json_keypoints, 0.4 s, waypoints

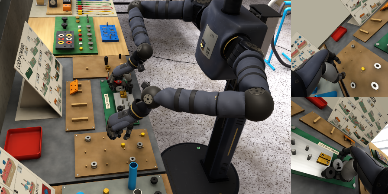R 490 -61 38, 0 0 -100, 99 -17 0, 52, tips 15 13 124, 24 80 125, 7 80 125, -10 40 63, -22 40 58. L 555 333 111, 0 0 -100, -98 19 1, 19, tips 15 -23 124, 15 -71 126, 6 -44 74, -10 -41 66, -22 -39 60. Base. Camera 685 1108 890, -21 -77 -60, -97 21 8
{"right": {"points": [490.1, -60.8, 158.2, 454.2, -54.8, 38.3, 525.3, -66.9, 38.1], "thumb": [15.0, 13.0, 124.4], "index": [24.1, 79.9, 125.1], "middle": [6.7, 80.4, 125.2], "ring": [-10.0, 40.4, 63.0], "little": [-21.6, 39.8, 57.9]}, "left": {"points": [555.5, 332.9, 231.3, 535.6, 337.0, 111.4, 574.2, 329.6, 111.2], "thumb": [15.2, -22.8, 124.0], "index": [15.2, -70.6, 125.6], "middle": [6.3, -43.5, 74.3], "ring": [-9.7, -40.5, 66.2], "little": [-21.5, -39.3, 59.7]}, "base": [0.0, 0.0, 0.000]}

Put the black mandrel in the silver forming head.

{"right": {"points": [488.0, -75.3, 213.1, 452.0, -69.9, 93.2, 523.2, -80.6, 93.1], "thumb": [14.8, 13.1, 124.4], "index": [24.0, 79.3, 125.1], "middle": [6.7, 80.5, 125.2], "ring": [-9.9, 40.4, 65.5], "little": [-21.5, 39.2, 59.3]}, "left": {"points": [555.5, 332.8, 231.3, 535.6, 336.9, 111.4, 574.1, 329.5, 111.2], "thumb": [15.3, -22.6, 124.0], "index": [15.3, -70.7, 125.3], "middle": [6.2, -43.6, 74.0], "ring": [-9.8, -40.1, 66.0], "little": [-21.4, -39.4, 59.7]}}
